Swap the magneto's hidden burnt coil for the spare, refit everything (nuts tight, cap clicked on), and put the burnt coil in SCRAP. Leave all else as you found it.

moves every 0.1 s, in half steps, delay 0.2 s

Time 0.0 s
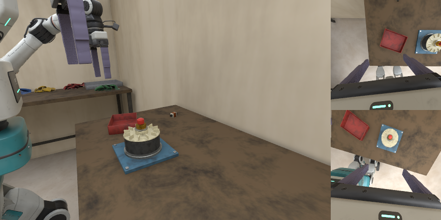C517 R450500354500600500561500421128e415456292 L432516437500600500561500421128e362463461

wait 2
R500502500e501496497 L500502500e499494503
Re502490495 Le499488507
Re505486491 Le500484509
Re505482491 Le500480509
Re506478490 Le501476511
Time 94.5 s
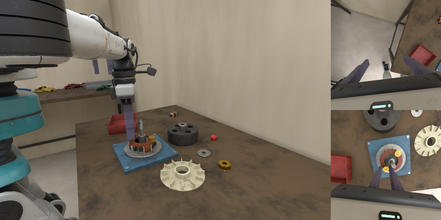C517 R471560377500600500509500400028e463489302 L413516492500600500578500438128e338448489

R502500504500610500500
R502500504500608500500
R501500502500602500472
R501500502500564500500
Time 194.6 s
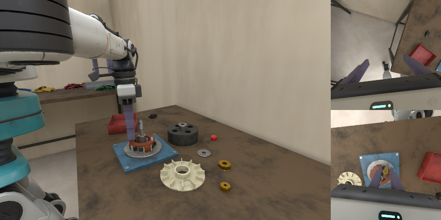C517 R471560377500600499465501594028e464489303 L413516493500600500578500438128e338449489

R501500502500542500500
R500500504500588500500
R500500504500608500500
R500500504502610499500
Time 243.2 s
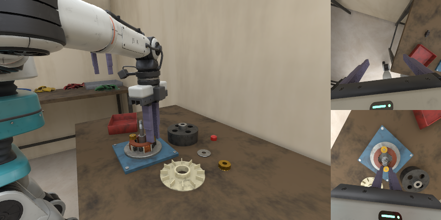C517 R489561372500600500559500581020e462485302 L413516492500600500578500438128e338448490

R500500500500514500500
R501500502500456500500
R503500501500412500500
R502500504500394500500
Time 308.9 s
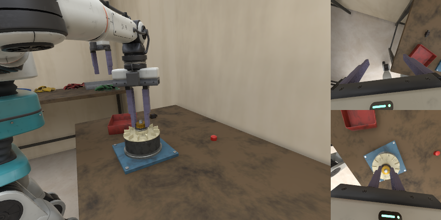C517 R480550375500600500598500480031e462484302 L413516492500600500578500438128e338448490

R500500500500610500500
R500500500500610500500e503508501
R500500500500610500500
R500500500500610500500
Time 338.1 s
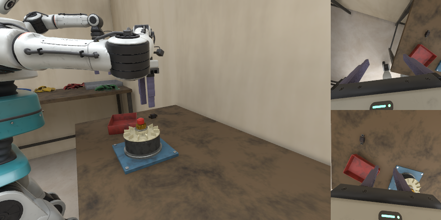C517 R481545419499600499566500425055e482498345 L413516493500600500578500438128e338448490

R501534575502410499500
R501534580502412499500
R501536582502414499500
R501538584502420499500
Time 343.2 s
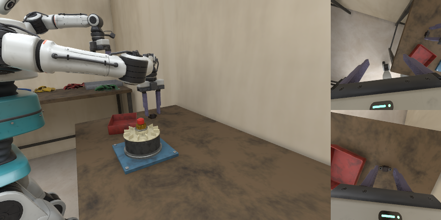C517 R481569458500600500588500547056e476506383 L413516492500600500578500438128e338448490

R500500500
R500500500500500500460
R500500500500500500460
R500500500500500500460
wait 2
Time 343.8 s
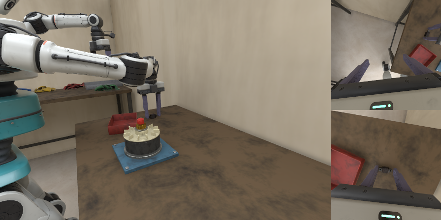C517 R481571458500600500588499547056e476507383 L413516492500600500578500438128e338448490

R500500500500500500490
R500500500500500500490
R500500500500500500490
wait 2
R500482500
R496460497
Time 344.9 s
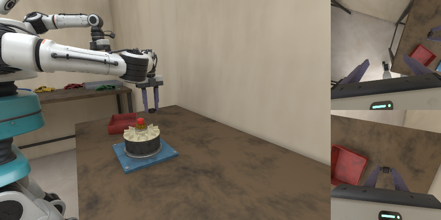C517 R480563458501600501588499547046e477504383 L413516493500600500578500438128e338448490

R430490441
R428504440
R430510443
R437508449
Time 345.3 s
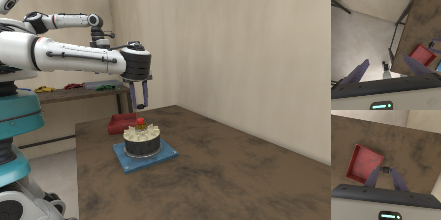C517 R466555446501600501588498547046e480502374 L413516492500600500578500438128e338448490

R447508457
R459508467
R471506477
R479502484e502494495
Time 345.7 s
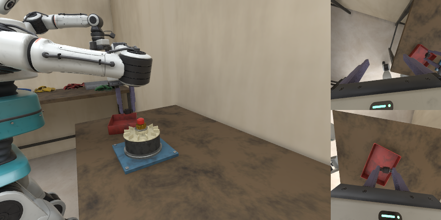C517 R454557436501600501588499547046e481505367 L413516492500600500578500438128e338448490

hold
hold
R500500500499500503500
hold
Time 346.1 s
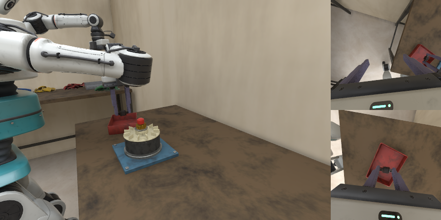C517 R450557433501600500588499547046e481505366 L413516492500600500578500438128e338448490

R500500500500500500500
hold
R500502500
R498518501
R496536502
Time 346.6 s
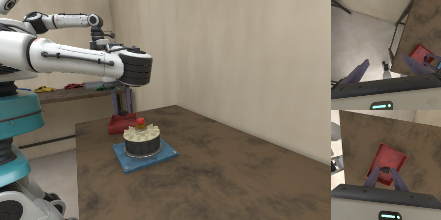C517 R450557433500600500588500547046e481505366 L413516492500600500578500438128e338448490

R499546503
R499548503
R500538500
R500526500500500500510
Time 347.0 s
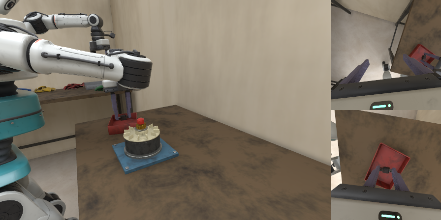C517 R450564433500600500588500547046e481508365 L413516492500600500578500438128e338448490

R500514500
hold
hold
hold
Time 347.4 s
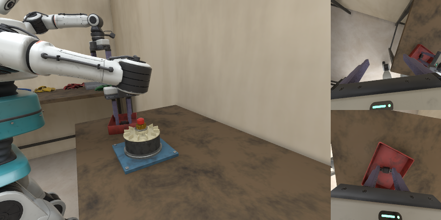C517 R450570433500600500588500547049e480510365 L413516492500600500578500438128e338448490

hold
R500482500
R500464500
R500444500
R500430500
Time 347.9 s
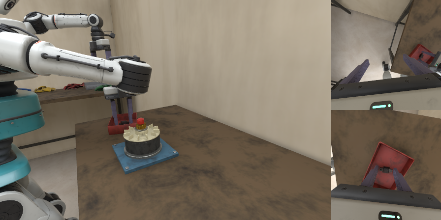C517 R450569433500600500588500547056e480510365 L413516492500600500578500438128e338448490

R498426501e507460510
R498432501e508448507
R500442500e507442505
R500454500e505452502
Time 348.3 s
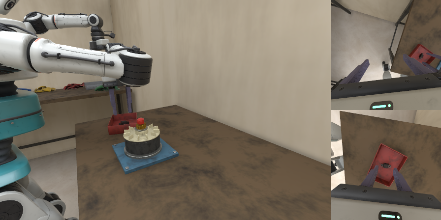C517 R450555433500600500588500547056e481503367 L413516492500600500578500438128e338448490

R502466499500500500500e500472504
R502476499e499486503
R500490500
hold
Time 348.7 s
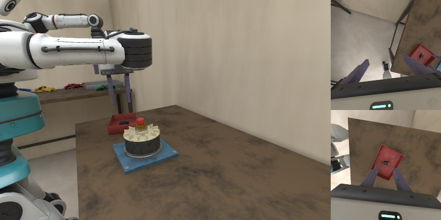C517 R450544433500600500588500547056e482494367 L413516492500600500578500438128e338449489

hold
hold
hold
hold
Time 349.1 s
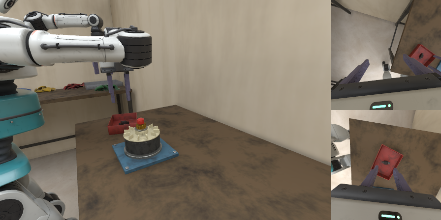C517 R450543433500600500588500547056e482493367 L413516493500600500578500438128e338448490

hold
hold
hold
hold
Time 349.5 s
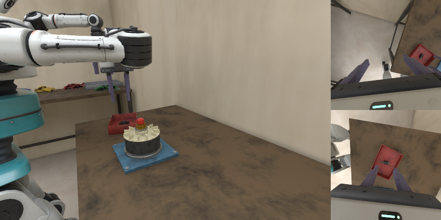C517 R450543433500600500588500547056e482493367 L413516492500600500578500438128e338448490

hold
hold
hold
hold
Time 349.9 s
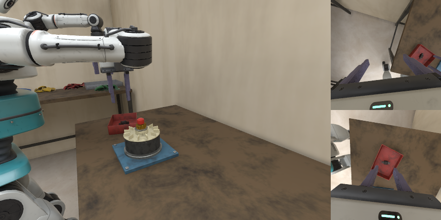C517 R450543433500600500588500547056e482493367 L413516492500600500578500438128e338448490

done
